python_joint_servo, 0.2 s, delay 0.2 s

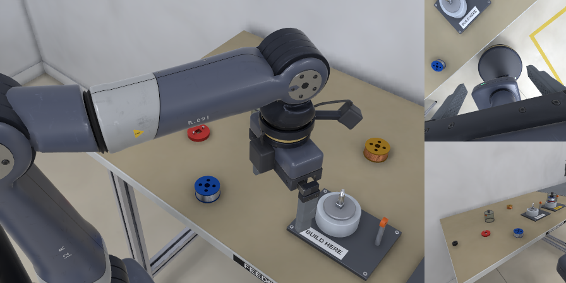R joints 8 -1 88 0 94 -8, 354 -45 324, 0 0 -100, 0 -100 0, 110. Torso joints 516. Base. Camera 77 -446 891, 29 66 -69, 90 -43 -4
arm.servo_j([0.139, -0.025, 1.529, 0.000, 1.638, -0.139])
arm.gripper.move(0.110)
torso.move(0.516)
base.move(0.000, 0.000, 0.000)

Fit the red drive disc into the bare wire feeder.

arm.servo_j([0.140, -0.026, 1.530, 0.000, 1.638, -0.140])
base.move(0.026, 0.071, 0.000)
